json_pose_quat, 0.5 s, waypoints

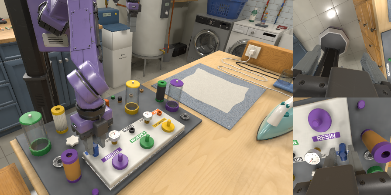R 216 -734 81, 0 0 -100, -84 -55 0, 28. L 417 -75 247, 0 0 -100, 0 -100 0, 94. Base. Camera 244 -1114 509, 23 79 -56, 97 -22 8
{"right": {"position": [0.216, -0.734, 0.081], "rotation": [0.002, 0.880, -0.475, 0.000], "gripper": 0.028}, "left": {"position": [0.417, -0.075, 0.247], "rotation": [0.000, -1.000, -0.001, 0.001], "gripper": 0.094}, "base": [0.000, 0.000, 0.000]}

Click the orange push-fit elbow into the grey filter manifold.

{"right": {"position": [0.230, -0.652, 0.109], "gripper": 0.033}}
